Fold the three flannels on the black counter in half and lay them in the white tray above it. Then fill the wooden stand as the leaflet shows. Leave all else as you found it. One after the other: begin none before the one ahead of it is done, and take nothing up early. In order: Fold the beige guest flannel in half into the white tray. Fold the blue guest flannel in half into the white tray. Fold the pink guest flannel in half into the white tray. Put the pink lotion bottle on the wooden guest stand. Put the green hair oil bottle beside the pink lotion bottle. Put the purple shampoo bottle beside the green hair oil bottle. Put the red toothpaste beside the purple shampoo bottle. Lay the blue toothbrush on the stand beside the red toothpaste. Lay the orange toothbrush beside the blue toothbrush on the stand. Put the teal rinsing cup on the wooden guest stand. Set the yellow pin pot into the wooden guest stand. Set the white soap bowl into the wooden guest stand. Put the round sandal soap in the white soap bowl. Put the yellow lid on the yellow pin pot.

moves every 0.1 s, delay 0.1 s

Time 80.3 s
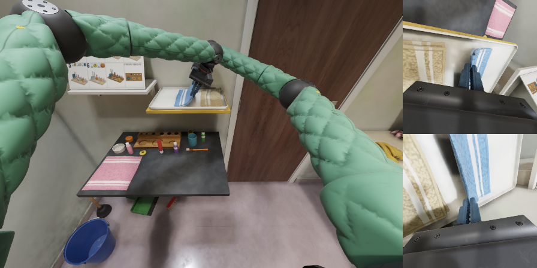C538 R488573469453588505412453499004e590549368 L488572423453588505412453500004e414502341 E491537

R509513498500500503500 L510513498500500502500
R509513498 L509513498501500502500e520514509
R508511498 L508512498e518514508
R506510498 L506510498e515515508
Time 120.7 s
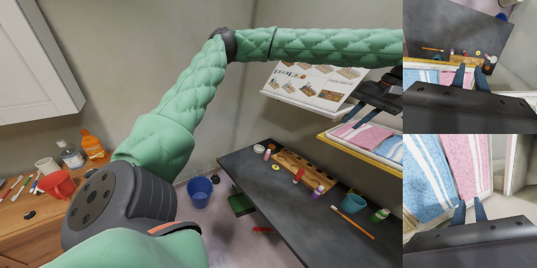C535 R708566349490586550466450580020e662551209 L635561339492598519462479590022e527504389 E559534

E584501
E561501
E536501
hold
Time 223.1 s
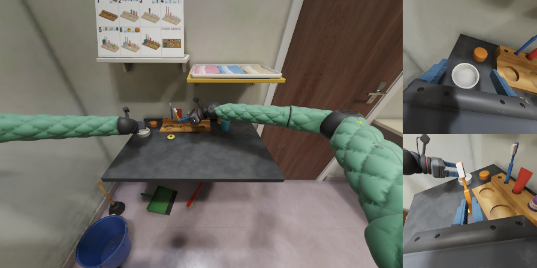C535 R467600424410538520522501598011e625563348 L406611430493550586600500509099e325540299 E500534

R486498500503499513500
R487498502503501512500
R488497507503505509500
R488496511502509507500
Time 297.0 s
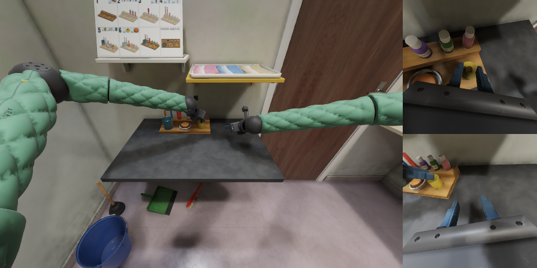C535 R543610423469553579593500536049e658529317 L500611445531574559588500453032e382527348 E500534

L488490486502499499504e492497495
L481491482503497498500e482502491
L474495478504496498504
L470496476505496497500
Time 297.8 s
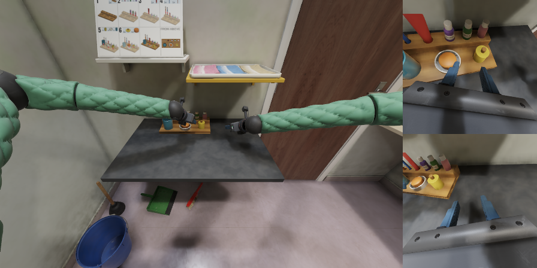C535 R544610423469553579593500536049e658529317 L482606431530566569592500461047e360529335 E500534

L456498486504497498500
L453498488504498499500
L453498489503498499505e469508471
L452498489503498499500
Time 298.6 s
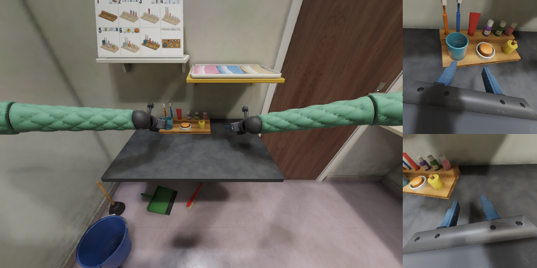C535 R544610424469553579593500536049e659529318 L445605421528558577594500466058e330538308 E500534

L456498490503498499500
L466498492502499499500
L480498495502499499500
L491498497
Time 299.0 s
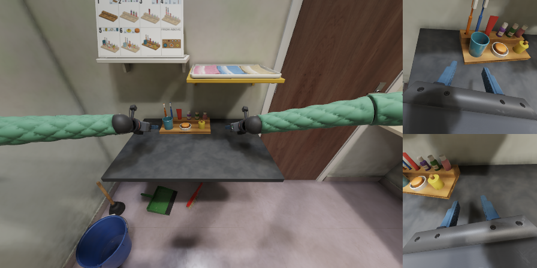C535 R544610424469553579593500536049e659529318 L427605417527554580595500469058e320543293 E500534

hold
L500498499
hold
hold
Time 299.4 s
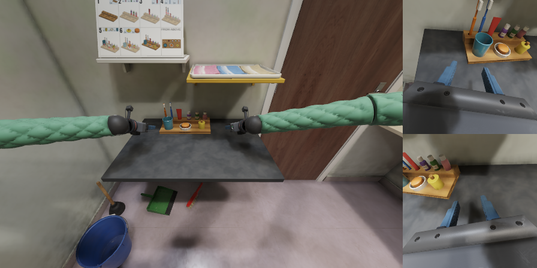C535 R544610424469553579593500536049e659529318 L424605416526553581595500469058e318544290 E500534

hold
L502498499
L503498500
hold
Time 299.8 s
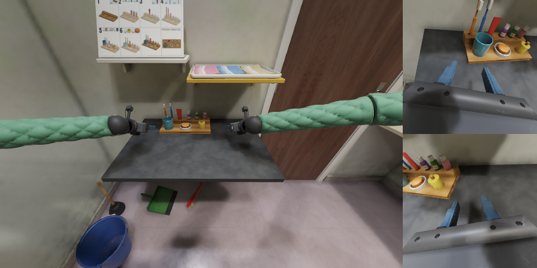C535 R544610424469553579593500536049e659529318 L425605416526553581595500469058e319544290 E500534

hold
hold
hold
hold
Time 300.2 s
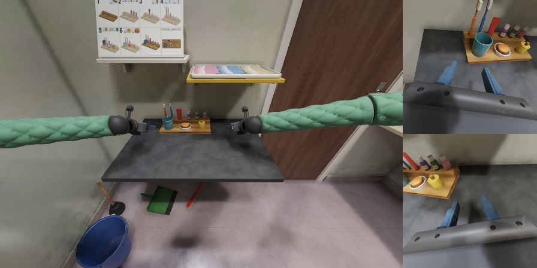C535 R544610424469553579593500536049e659529318 L425605417526553581595500469058e319544290 E500534

hold
L501498499
hold
hold
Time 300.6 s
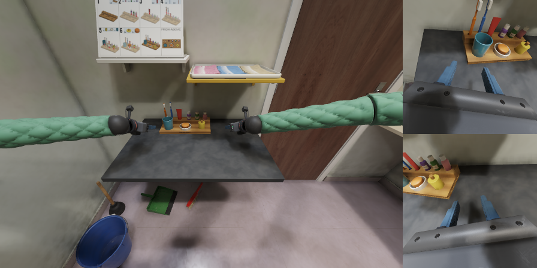C535 R544610424469553579593500536049e659529318 L425605417526553581595500469058e319544290 E500534

done
